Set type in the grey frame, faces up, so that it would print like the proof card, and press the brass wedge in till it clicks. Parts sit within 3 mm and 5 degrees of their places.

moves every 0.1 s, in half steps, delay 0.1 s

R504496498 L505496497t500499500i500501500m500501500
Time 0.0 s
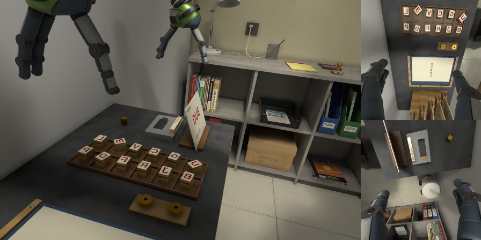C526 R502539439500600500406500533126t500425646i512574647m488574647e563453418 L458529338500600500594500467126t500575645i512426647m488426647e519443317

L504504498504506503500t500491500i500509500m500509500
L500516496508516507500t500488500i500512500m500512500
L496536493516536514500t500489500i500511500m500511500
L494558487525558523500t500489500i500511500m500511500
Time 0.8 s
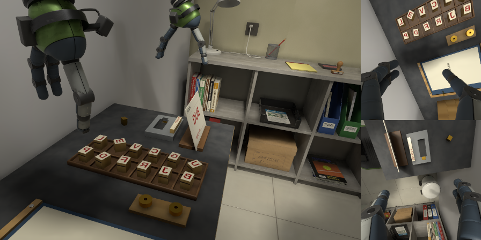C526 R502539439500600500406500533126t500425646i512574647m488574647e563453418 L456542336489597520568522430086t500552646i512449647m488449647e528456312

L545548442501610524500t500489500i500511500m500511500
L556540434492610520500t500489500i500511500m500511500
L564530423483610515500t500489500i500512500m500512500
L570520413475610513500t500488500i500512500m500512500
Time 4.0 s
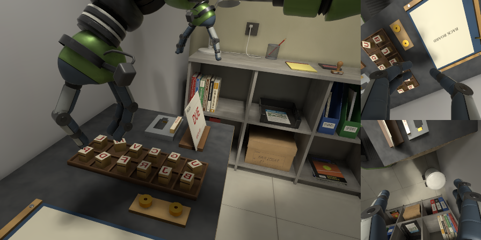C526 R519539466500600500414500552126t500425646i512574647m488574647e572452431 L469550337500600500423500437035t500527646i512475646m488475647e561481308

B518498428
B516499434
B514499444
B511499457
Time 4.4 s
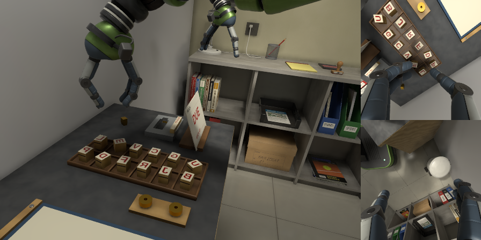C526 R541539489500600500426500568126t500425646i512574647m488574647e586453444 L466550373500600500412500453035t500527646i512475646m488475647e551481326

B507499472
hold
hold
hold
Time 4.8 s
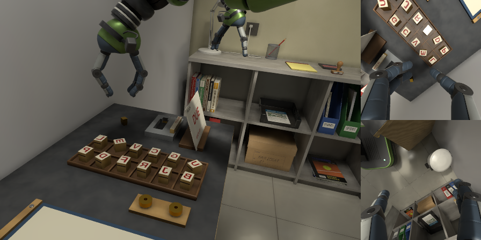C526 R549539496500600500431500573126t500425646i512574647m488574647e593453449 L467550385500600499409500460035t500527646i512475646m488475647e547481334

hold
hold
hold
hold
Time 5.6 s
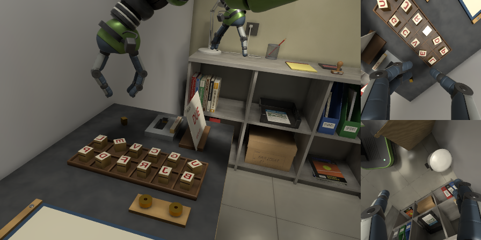C526 R549539495500600500431500572126t500425646i512574647m488574647e593452449 L467550384500600500409500459035t500527646i512475646m488475647e547481334

R502514497e496508505 L501514498e495514504
R501532498e495524506 L500532500e495532504
R501552498e492536507 L500552500e495546504
R501564498e489540512 L501566498e495556504
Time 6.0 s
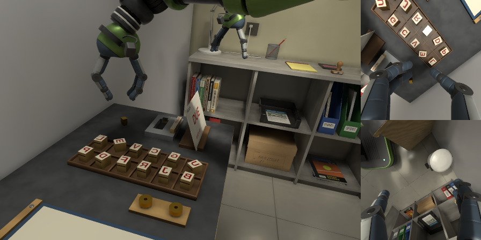C526 R549542495500600500431500572126t500425646i512574647m488574647e593454449 L467553384500600500409500459035t500527646i512475647m488475647e547483334

R501564498e491544508 L501566498e498558503
R504562498e492546507 L501564498e498558503
R504556498e496550505 L501558498e498556503
R504554498e498552503 L503554500e498556503
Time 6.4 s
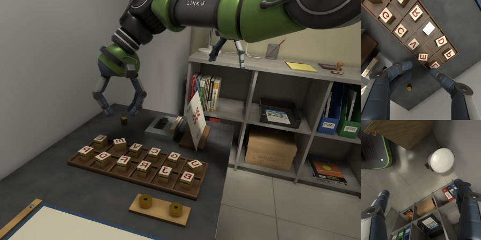C526 R549553495500600500431500572126t500425646i512574647m488574647e592462450 L467564384500600500409500459035t500527646i512475646m488475647e547492335

R502544497e502562497 L503544500e499556502
R502528497e504552495 L503528500e499544502
R502512497
hold
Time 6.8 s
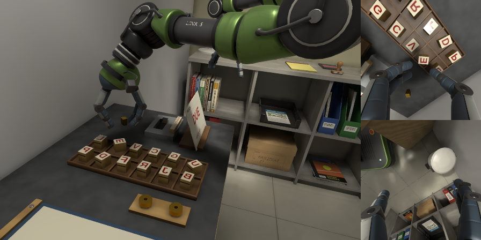C526 R549560495500600500431500572126t500425646i512574647m488574647e593472449 L467570385500600500409500459035t500527646i512475646m488475647e547501334

hold
L501500498
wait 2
L498508493
L495516486
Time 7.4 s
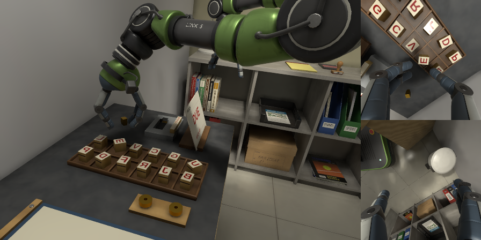C526 R549560495500600500431500572126t500425646i512574647m488574647e593473449 L467571384500600500409500459035t500527646i512475647m488475647e547502334

L493522482500498500500
L495526484
L495530489
L499536494
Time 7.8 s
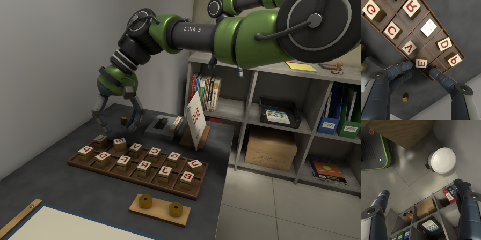C526 R549560495500600500431500572126t500425646i512574647m488574647e593473449 L466574383500600500409500459035t500527646i512475647m488475647e547502334

L500538497
L501536498
L501530498
L500522500
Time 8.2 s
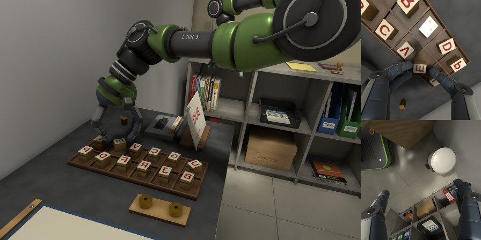C526 R549560495500600500431500572126t500425646i512574647m488574647e593473449 L466580382500600500409500459035t500527646i512475647m488475647e546502335

hold
hold
hold
Lt500495500i500504500m500504500
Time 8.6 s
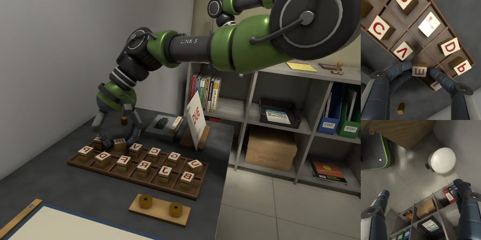C526 R549560495500600500431500572126t500425646i512574647m488574647e593473449 L465583382500600500409500459035t500527646i512475647m488475647e545502336

Lt500488500i500511500m500511500
Lt500496499i500503500m500503500
Lt500499500
Lt500494498i500504499m500504499
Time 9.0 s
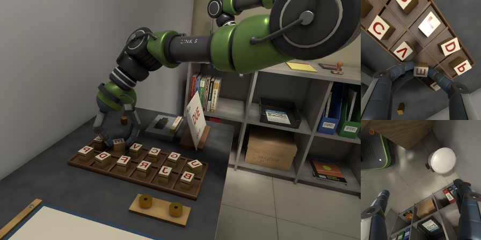C526 R549560495500600500431500572126t500425646i512574647m488574647e593473449 L465583382500600500409500459025t500521646i512479647m488479647e545502336

Lt500489496i500508497m500508497
Lt500486495i500511497m500511497
hold
Lm500511497
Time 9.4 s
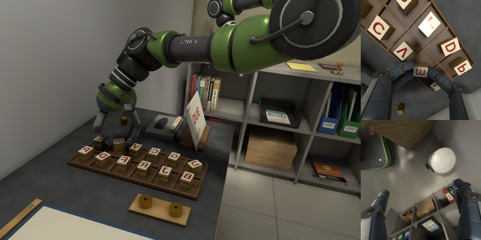C526 R549560495500600500431500572126t500425646i512574647m488574647e593473449 L465583382500600500409500459023t500520645i512479646m488479647e545502336

Lt500488496
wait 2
L503486500
L504472501500502500500
L513450512500510500500
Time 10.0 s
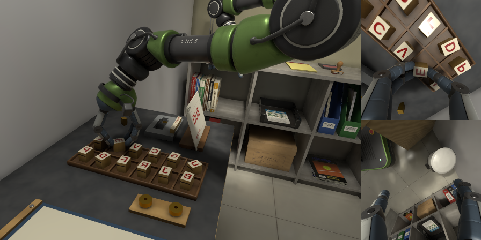C526 R549560495500600500431500572126t500425646i512574647m488574647e593473449 L465582382500600500409500459023t500520645i512480647m488480647e545502336

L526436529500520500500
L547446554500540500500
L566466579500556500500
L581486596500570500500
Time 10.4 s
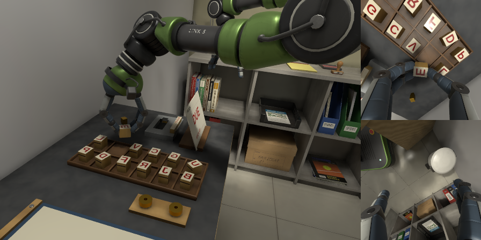C526 R549560495500600500431500572126t500425646i512574647m488574647e593473449 L470574387500600500404500471023t500520645i512480647m488480647e548503334

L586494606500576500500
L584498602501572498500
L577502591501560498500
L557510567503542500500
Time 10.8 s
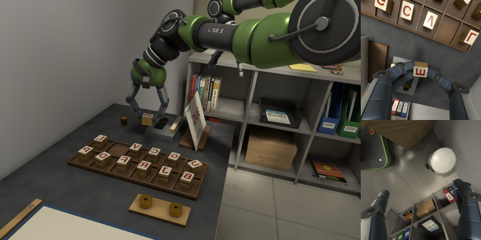C526 R549560495500600500431500572126t500425646i512574647m488574647e593473449 L483573404500600499401500510023t500520645i512480647m488480647e552503334

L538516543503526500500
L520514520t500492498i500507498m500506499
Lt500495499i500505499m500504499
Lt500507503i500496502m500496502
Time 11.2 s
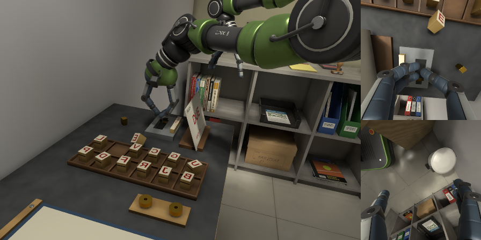C526 R549560495500600500431500572126t500425646i512574647m488574647e593473449 L489575411500600500403500525000t500507641i512490644m488490644e553503335

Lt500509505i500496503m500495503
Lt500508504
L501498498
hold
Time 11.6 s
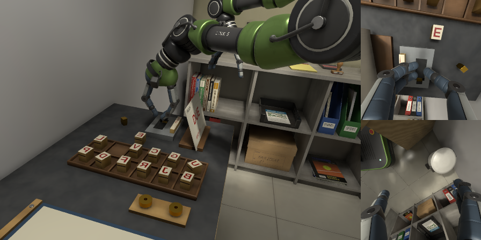C526 R549560495500600500431500572126t500425646i512574647m488574647e593473449 L489575411500600500403500525011t500514645i512486647m488486646e553503335

L500498497500496500500t500507500i500493500m500493500
L495498489500488500500t500512500i500488500m500488500
L487496481500472500500
L479494467500448500500
L474492461500426500500
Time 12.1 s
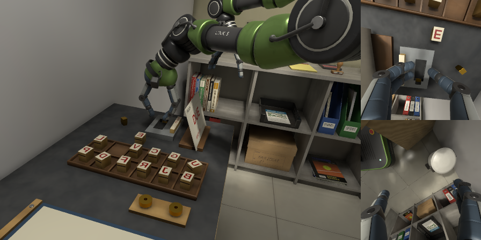C526 R549560495500600500431500572126t500425646i512574647m488574647e593473449 L488575410500600500402500520030t500524646i512477647m488477647e552503335

L472494457500410500500
L472492457499400502500
L472492460499396502500
L474494458499396502500
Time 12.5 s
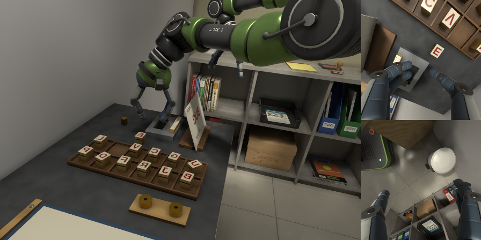C526 R549560495500600500431500572126t500425646i512574647m488574647e593473449 L484574404500600501403501476035t500527646i512474647m488474647e550502338

L472496460500396500500
L474502458498398499500
L477514463498400499500
L483524473497410500500
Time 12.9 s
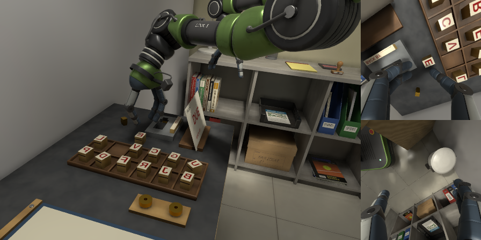C526 R549560495500600500431500572126t500425646i512574647m488574647e593473449 L480574397500600501432501427035t500527646i512474647m488474647e544500343

L490528483497430500500
L496524492499454502500
L501516496500474500500
L500506497
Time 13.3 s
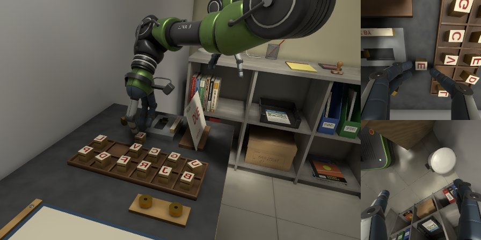C526 R549560495500600500431500572126t500425646i512574647m488574647e593473449 L477578394500600500468500405035t500527646i512474647m488474647e538498348

hold
hold
hold
L503506500
L504514498
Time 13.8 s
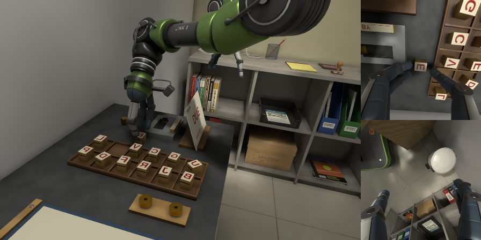C526 R549560495500600500431500572126t500425646i512574647m488574647e593473449 L477579394500600500473500404035t500527646i512474647m488474647e537497349

L504520498
L504522498
L501520498
L501516498
